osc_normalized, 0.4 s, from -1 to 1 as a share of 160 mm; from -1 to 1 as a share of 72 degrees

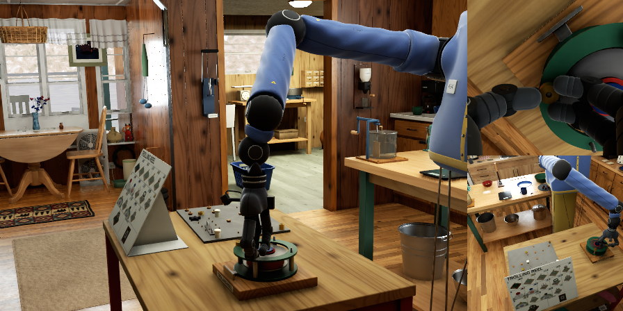R 798 173 933, 1 5 -100, -45 -89 -5, 9, tips 0 -16 157, 15 18 161, -15 14 159. Base. Camera 1014 1394 1396, -13 -98 -17, -99 14 -3

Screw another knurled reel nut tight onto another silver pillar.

[0.016, -0.007, 0.001, -0.003, 0.007, -0.638, 1.00, 0.000, 0.000, 0.000, 0.000, 0.000, 0.000, 0.000, 0.000, 0.000, 0.000, 0.000, 0.000]
